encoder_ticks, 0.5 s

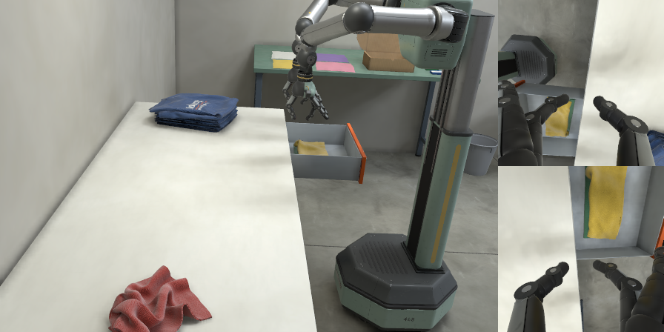R joints 98 23 -118 94 -65 5 -19, 535 -125 972, 0 0 -100, -100 1 0, 36, tips 0 -28 145, 23 102 129, 0 26 147, -23 102 129. L joints 96 20 -115 92 -68 4 -18, 539 101 975, 1 1 -100, 100 0 1, 37, tips 0 28 145, 23 -99 132, 0 -26 147, -23 -103 129. Torso joints 856. Base. Camera 810 2042 1625, -3 -91 -41, -100 2 5
3161,2306,705,3117,1310,2109,1835,36,0,-28,145,23,102,129,0,26,147,-23,102,129,3141,2279,743,3093,1280,2095,1838,37,0,28,145,23,-99,132,0,-26,147,-23,-103,129,856,0,0,2048

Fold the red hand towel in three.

3161,2306,705,3118,1309,2109,1836,36,0,-28,145,23,102,129,0,26,147,-23,102,129,3141,2280,743,3095,1280,2094,1838,36,0,28,145,23,-103,129,0,-26,147,-23,-102,129,856,69,127,2070
